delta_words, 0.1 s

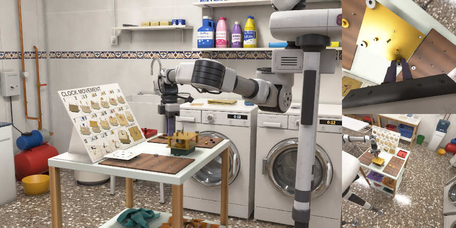R -6 320 1535, 0 100 0, 33 0 -94, 15. Base. Camera 403, 0 16 99, 100 0 0

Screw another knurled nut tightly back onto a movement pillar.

R down 1 near 1 cw 30 close 15 B500500500
